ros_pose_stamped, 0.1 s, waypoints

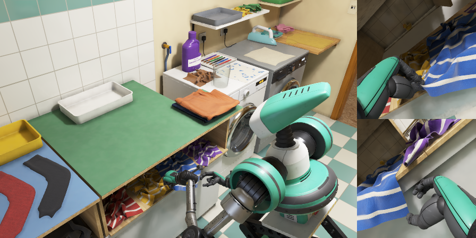R 568 -75 489, 51 83 -24, 85 -52 1, 44, tips 15 17 124, 24 76 126, 7 76 126, -9 40 66, -21 39 60. L 577 177 633, 21 -1 -98, -98 -1 -21, 0, tips 14 -43 124, 25 -49 125, 6 -49 125, -10 -43 56, -22 -42 51. Base. Camera -240 928 1791, 59 -58 -55, -70 -72 0
right_pose: {position: {x: 0.5678, y: -0.0748, z: 0.4892}, orientation: {x: -0.686, y: -0.387, z: -0.539, w: 0.298}}
right_gripper: {position: 0.0439}
right_thumb: {thumb_x: 0.0150, thumb_y: 0.0171, thumb_z: 0.1240}
right_index: {index_x: 0.0238, index_y: 0.0760, index_z: 0.1255}
right_middle: {middle_x: 0.0067, middle_y: 0.0759, middle_z: 0.1256}
right_ring: {ring_x: -0.0095, ring_y: 0.0404, ring_z: 0.0658}
right_little: {little_x: -0.0212, little_y: 0.0392, little_z: 0.0598}
left_pose: {position: {x: 0.5771, y: 0.1772, z: 0.6334}, orientation: {x: -0.708, y: 0.699, z: -0.077, w: 0.069}}
left_gripper: {position: 0.0000}
left_thumb: {thumb_x: 0.0138, thumb_y: -0.0426, thumb_z: 0.1241}
left_index: {index_x: 0.0246, index_y: -0.0486, index_z: 0.1252}
left_middle: {middle_x: 0.0057, middle_y: -0.0487, middle_z: 0.1246}
left_ring: {ring_x: -0.0098, ring_y: -0.0428, ring_z: 0.0557}
left_little: {little_x: -0.0217, little_y: -0.0416, little_z: 0.0509}
base: {forward: 0.0000, left: 0.0000, turn_left: 0.000}

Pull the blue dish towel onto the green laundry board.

right_pose: {position: {x: 0.5677, y: -0.0722, z: 0.4887}, orientation: {x: -0.687, y: -0.387, z: -0.539, w: 0.298}}
right_gripper: {position: 0.0440}
right_thumb: {thumb_x: 0.0150, thumb_y: 0.0170, thumb_z: 0.1237}
right_index: {index_x: 0.0244, index_y: 0.0768, index_z: 0.1253}
right_middle: {middle_x: 0.0057, middle_y: 0.0764, middle_z: 0.1256}
right_little: {little_x: -0.0211, little_y: 0.0392, little_z: 0.0600}
left_pose: {position: {x: 0.5773, y: 0.1766, z: 0.6336}, orientation: {x: -0.710, y: 0.697, z: -0.077, w: 0.068}}
left_thumb: {thumb_x: 0.0216, thumb_y: -0.0854, thumb_z: 0.0964}
left_index: {index_x: 0.0162, index_y: -0.0271, index_z: 0.1132}
left_middle: {middle_x: 0.0040, middle_y: -0.0288, middle_z: 0.1116}
left_ring: {ring_x: -0.0099, ring_y: -0.0430, ring_z: 0.0553}
left_little: {little_x: -0.0209, little_y: -0.0408, little_z: 0.0517}
base: {forward: -0.0001, left: 0.0006, turn_left: 0.000}
